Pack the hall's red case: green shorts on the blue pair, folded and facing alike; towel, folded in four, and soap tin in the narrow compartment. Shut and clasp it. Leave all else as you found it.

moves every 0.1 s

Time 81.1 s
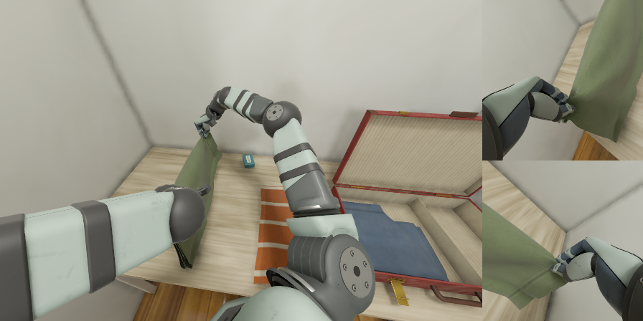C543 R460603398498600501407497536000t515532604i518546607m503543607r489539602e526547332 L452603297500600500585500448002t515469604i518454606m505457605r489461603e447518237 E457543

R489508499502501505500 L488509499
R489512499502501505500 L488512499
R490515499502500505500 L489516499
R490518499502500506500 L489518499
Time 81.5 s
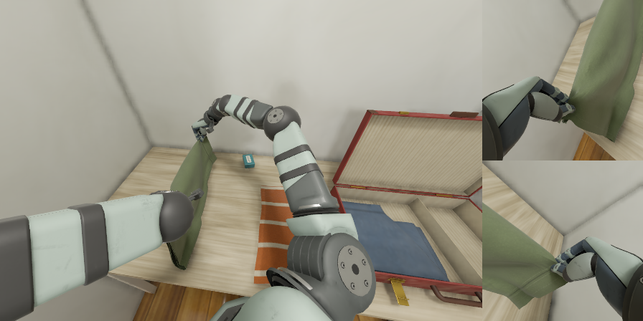C543 R456608398491600503408491537000t515532604i518546607m503543607r489539602e528551333 L448608298500600500585500448002t515469604i518454607m505457605r489461603e444520239 E457543

R490518499503500506500 L489518500
R490518499503500506500 L489518500
R490518499503500506500 L488518499
R489518499502500506500 L488518499
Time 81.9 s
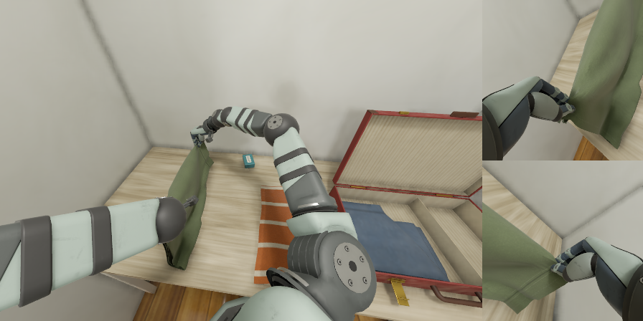C543 R451617398482598507409481536000t515532604i518546607m503543607r489539602e529557335 L443616298500600500585500448002t515469604i518454607m505457605r489461603e441524242 E457543

R490517500502500505500 L489517499
R494510500 L493510499
R499503499501500502500 L498503498
R501498498
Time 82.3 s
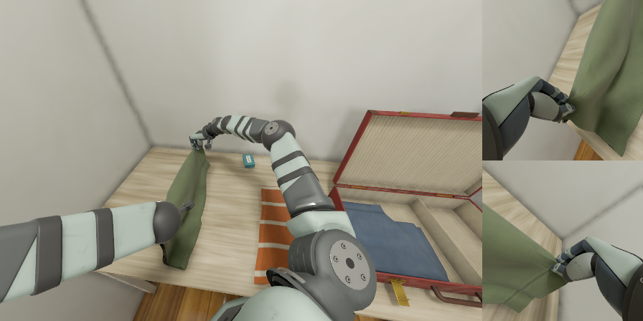C543 R448622399478597509410476536000t515532604i518546607m503543607r489539602e528562335 L440621299500600500585500448002t515469604i518454607m505457605r489461603e440527244 E457543

hold
hold
hold
B505505500
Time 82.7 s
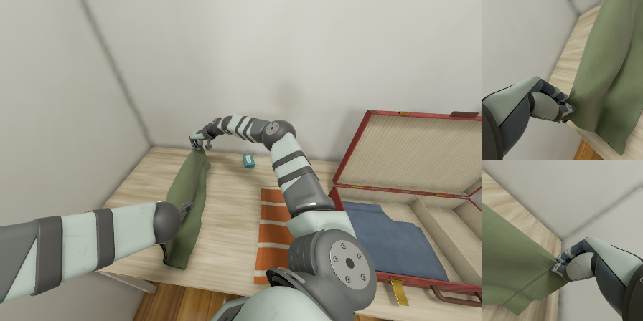C543 R448622399477597509410475536000t515532604i518546607m503543607r489539602e528562336 L440621299500600500585500448002t515469604i518454607m505457605r489461603e439527244 E457543

B515513500
B525521499
B527523500
B521518500
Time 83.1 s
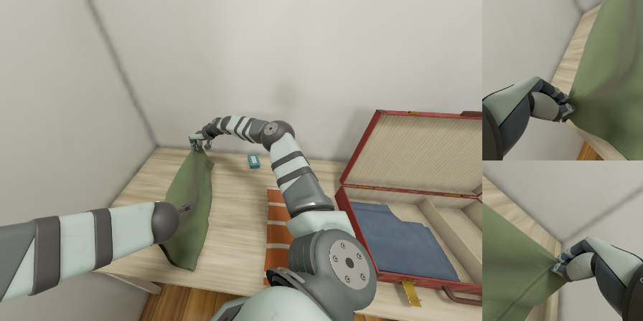C543 R446622399477597509410475536000t515532604i518546607m503543607r489539602e524562336 L439621299500600500585500448002t515469604i518454606m505457605r489461603e435527244 E457543

hold
hold
hold
hold
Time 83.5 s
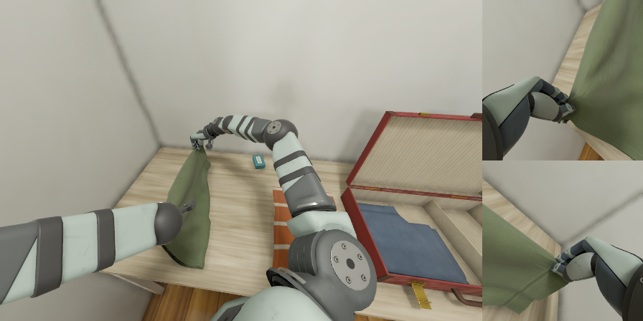C543 R449622399477597509410475536000t515532604i518546607m503543607r489539602e530561336 L441621298500600500585500448002t515469604i518454606m505457605r489461603e441526244 E457543

hold
hold
hold
hold
